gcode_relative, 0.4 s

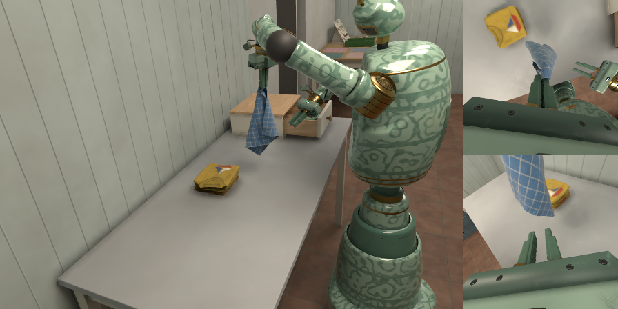R 401 -58 999, 50 68 -53, 80 -60 -1, 17. L 475 82 1209, 9 -5 -99, -53 -85 0, 2. Base. Camera -34 1318 1558, 44 -79 -43, -89 -44 -9

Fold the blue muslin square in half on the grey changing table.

T1 G91 G1 X1.8 Y6.9 Z2.6 A-0.4 B0.5 C-3.5 S17.0
T2 G91 G1 X2.6 Y-4.0 Z-0.7 A0.0 B0.1 C8.6 S0.0
